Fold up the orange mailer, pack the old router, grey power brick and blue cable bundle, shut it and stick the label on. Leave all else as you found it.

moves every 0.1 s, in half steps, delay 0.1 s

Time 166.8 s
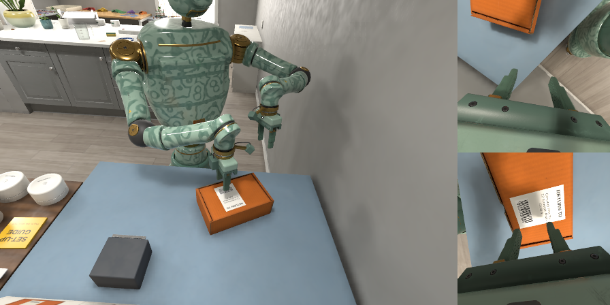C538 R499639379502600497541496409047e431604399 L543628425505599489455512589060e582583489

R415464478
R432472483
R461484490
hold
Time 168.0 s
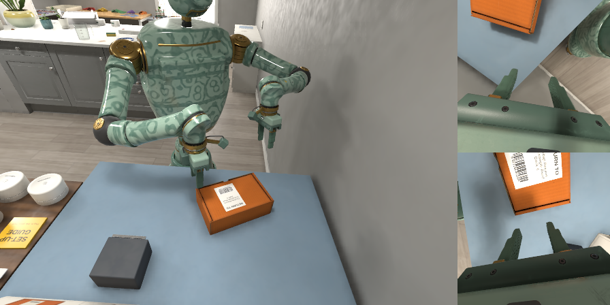C538 R480631373501600497541497409047e412598391 L543628425505599489455512589060e582582489

hold
hold
hold
hold
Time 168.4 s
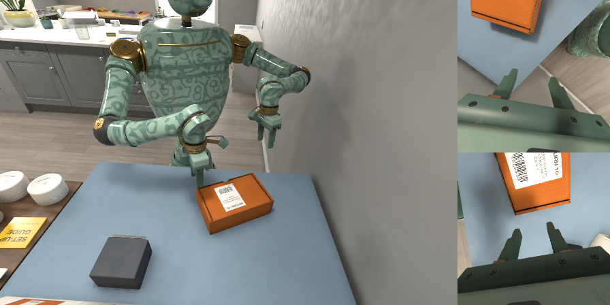C538 R480631373501600497541497409047e412598391 L543628425505599489455512589060e582582489

done
